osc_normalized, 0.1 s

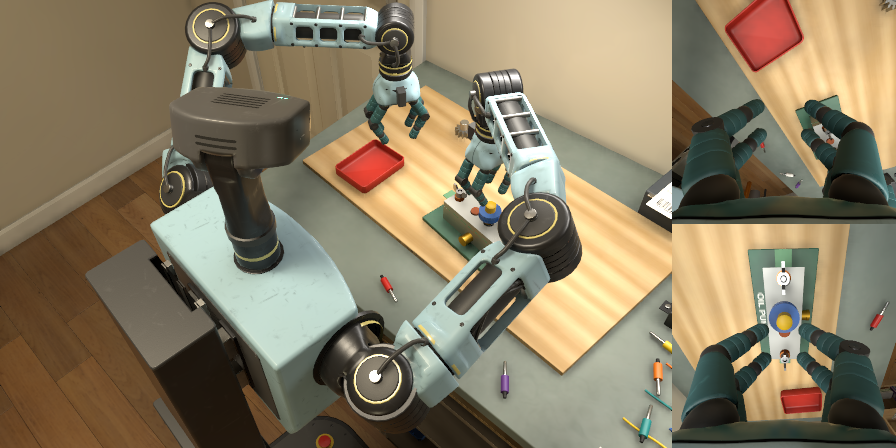R 524 -4 156, 0 0 -100, -100 9 0, 30, tips 19 -23 131, 19 23 131, -19 23 131, -19 -23 131. L 484 195 204, -1 0 -100, 88 -48 -1, 41, tips 19 29 131, 19 -28 131, -19 -28 131, -19 28 131. Base. Camera -168 -531 1033, 37 56 -75, 77 -63 -9

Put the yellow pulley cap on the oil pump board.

[-0.001, 0.000, -0.002, 0.000, 0.000, 0.000, 0.45, 0.000, 0.000, 0.000, 0.000, 0.000, 0.000, 0.000, 0.000, 0.000, 0.000, 0.000, 0.000, 0.057, -0.054, -0.061, -0.001, 0.000, 0.122, 0.18, 0.000, 0.000, 0.000, 0.000, 0.000, 0.000, 0.000, 0.000, 0.000, 0.000, 0.000, 0.000, 0.000, 0.000, 0.000]
